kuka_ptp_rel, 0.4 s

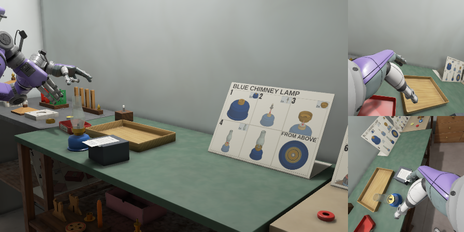R joints 118 76 -35 130 -87 97 -54, 445 -234 274, 34 68 -64, 60 -69 -41, 96, tips 15 -12 123, 21 106 124, 4 106 125, -13 107 122. L joints 90 55 -28 130 46 -77 107, 571 161 243, 51 -68 -53, -83 -56 -8, 96, tips 15 12 123, 24 -105 124, 6 -106 125, -10 -40 66. Torso joints 273. Base. Camera 484 -1656 482, 28 93 -22, 96 -29 0

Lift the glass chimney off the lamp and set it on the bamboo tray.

R: PTP_REL {A1 -0.12, A2 0.05, A3 -0.05, A4 0.07, A5 -0.06, A6 -0.12, A7 0.02}
L: PTP_REL {A1 8.93, A2 -4.96, A3 -23.00, A4 0.00, A5 -10.46, A6 4.59, A7 14.23}
